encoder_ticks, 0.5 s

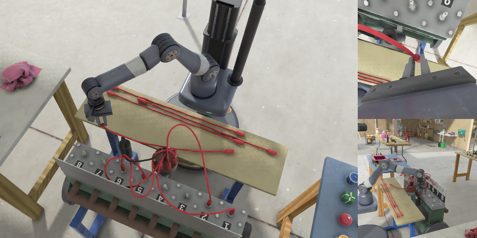R joints 36 46 47 9 84 -70, 555 -315 140, 13 9 -99, 56 -83 0, 16. Torso joints 375. Base. Camera 1100 217 1419, -47 -15 -87, -37 93 4
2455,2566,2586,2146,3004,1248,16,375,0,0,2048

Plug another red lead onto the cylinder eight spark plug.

2480,2626,2524,2298,2890,1362,0,375,0,0,2048
